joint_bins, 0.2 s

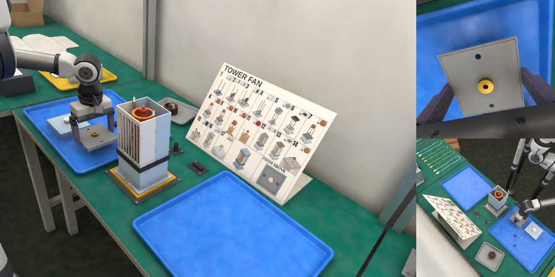R joints -89 78 110 133 114 84 55, 546 112 49, 1 1 -100, -98 21 -1, 102. Torso joints 681. Base. Camera 36 -550 607, 74 38 -56, 52 -84 13

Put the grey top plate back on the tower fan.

129 140 104 138 103 138 124 213 128 128 128 128
